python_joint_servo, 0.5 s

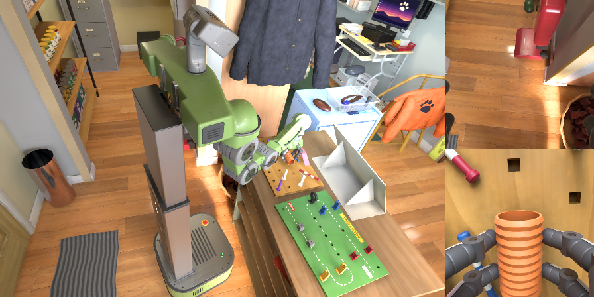R joints -19 17 42 41 136 126 -10, 574 -28 63, 0 0 -100, -96 26 0, 38, tips 18 -27 146, 18 27 146, -18 27 146, -18 -27 146. L joints 84 -16 89 64 130 138 -145, 139 679 314, 8 49 -87, 99 -17 0, 126, tips 18 74 147, 18 -74 147, -18 -74 147, -18 74 147. Torso joints 742. Base. Camera -280 -704 1093, 38 61 -70, 88 -47 6
right.servo_j([-0.327, 0.305, 0.736, 0.720, 2.374, 2.192, -0.178])
right.gripper.move(0.038)
right.move_thumb(0.018, -0.027, 0.146)
right.move_index(0.018, 0.027, 0.146)
right.move_middle(-0.018, 0.027, 0.146)
right.move_ring(-0.018, -0.027, 0.146)
left.servo_j([1.472, -0.272, 1.550, 1.123, 2.266, 2.406, -2.538])
left.gripper.move(0.126)
left.move_thumb(0.018, 0.074, 0.147)
left.move_index(0.018, -0.074, 0.147)
left.move_middle(-0.018, -0.074, 0.147)
left.move_ring(-0.018, 0.074, 0.147)
torso.move(0.742)
base.move(0.000, 0.000, 0.000)

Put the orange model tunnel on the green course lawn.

right.servo_j([-0.230, 0.192, 1.068, 0.672, 2.164, 2.495, -0.495])
right.gripper.move(0.023)
right.move_thumb(0.018, -0.007, 0.139)
right.move_index(0.018, -0.002, 0.136)
right.move_middle(-0.018, -0.002, 0.135)
right.move_ring(-0.018, 0.002, 0.136)
left.servo_j([1.472, -0.274, 1.551, 1.124, 2.266, 2.406, -2.538])
